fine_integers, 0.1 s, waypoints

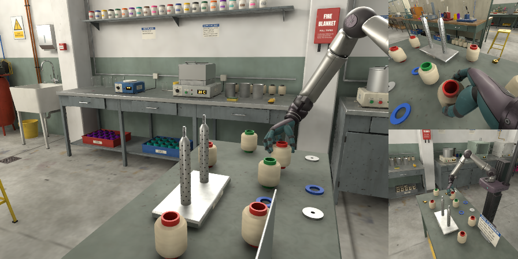R 503 -119 89, -22 58 -79, 93 36 0, 66, tips 15 6 125, 24 86 125, 6 88 125, -10 41 57, -21 40 51. Base. Camera 399 922 456, 40 -88 -28, -91 -41 -1
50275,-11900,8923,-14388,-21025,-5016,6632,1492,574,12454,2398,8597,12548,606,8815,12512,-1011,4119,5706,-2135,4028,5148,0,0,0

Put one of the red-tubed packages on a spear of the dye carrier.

53973,-5074,17929,-16054,-20029,-5515,5277,1598,2677,12356,2287,7449,12434,614,7674,12319,-1003,4214,5609,-2114,4078,5089,0,0,0
